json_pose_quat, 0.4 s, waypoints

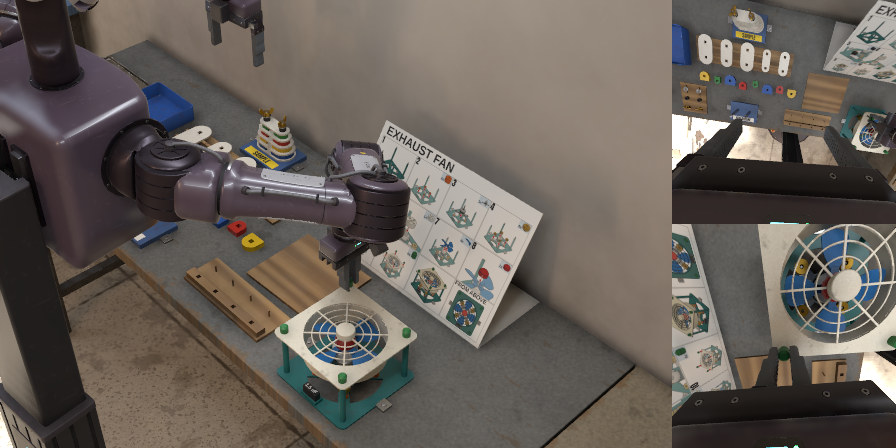R 425 -259 147, 0 0 -100, -100 8 0, 15. L 511 115 466, 0 0 -100, 0 -100 0, 110. Base. Camera -576 -1173 1452, 55 52 -65, 68 -73 -1
{"right": {"position": [0.425, -0.259, 0.147], "rotation": [0.002, -0.680, 0.733, 0.001], "gripper": 0.015}, "left": {"position": [0.511, 0.115, 0.466], "rotation": [0.001, -1.000, 0.000, 0.001], "gripper": 0.110}, "base": [0.000, 0.000, 0.000]}

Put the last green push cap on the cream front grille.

{"right": {"position": [0.424, -0.258, 0.147], "rotation": [0.000, -0.677, 0.736, 0.002], "gripper": 0.000}, "left": {"position": [0.510, 0.115, 0.467]}}
